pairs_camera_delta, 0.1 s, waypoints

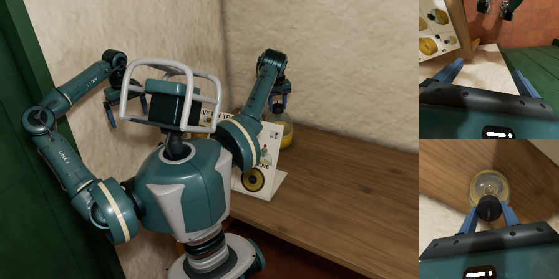R 302 -144 1720, 11 82 56, -98 19 -8, 50. L -273 -76 1318, 11 82 56, -80 40 -44, 110. Base. Camera 1071, -11 -82 -56

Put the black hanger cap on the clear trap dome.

R: position x=+2 y=+5 z=+3 rotation rx=+0.1 ry=+0.5 rz=-0.3 grip=-11 | L: position x=+1 y=+0 z=+1 | base forward=+0 left=+0 turn_left=+0.0
